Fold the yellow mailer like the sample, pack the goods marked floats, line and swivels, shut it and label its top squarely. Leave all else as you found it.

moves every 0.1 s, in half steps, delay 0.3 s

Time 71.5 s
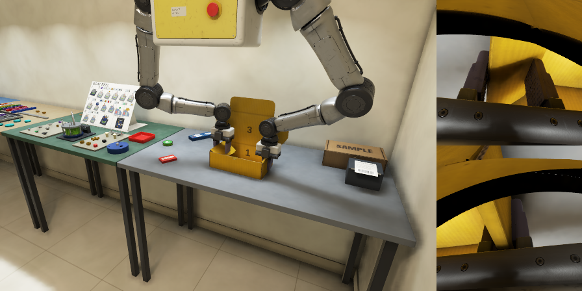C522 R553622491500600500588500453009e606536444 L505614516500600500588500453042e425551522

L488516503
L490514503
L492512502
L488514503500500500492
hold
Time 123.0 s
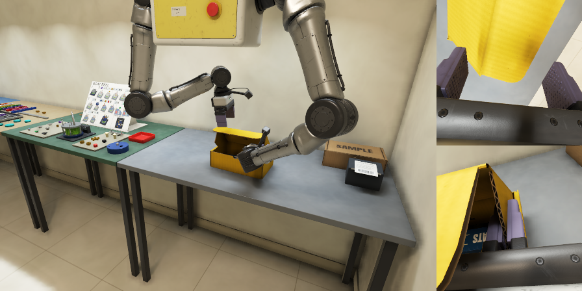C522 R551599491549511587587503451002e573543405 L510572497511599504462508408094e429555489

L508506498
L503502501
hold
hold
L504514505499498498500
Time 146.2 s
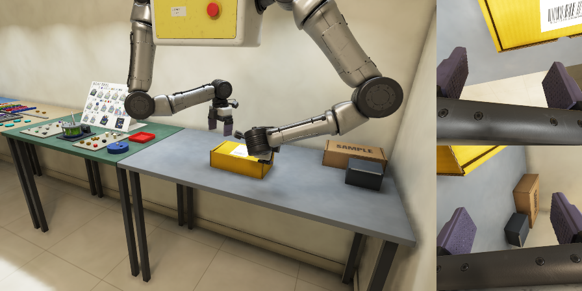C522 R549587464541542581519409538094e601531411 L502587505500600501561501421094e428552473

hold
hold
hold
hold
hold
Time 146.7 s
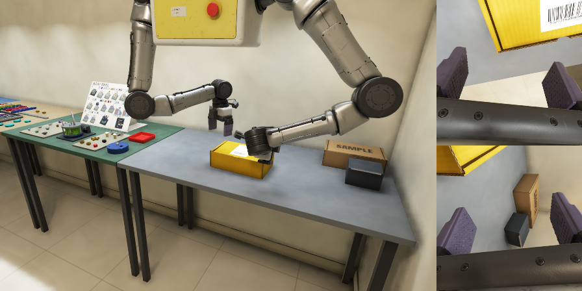C522 R549587464541542581519409538094e601531411 L502587505500600501561501421094e428552473

done
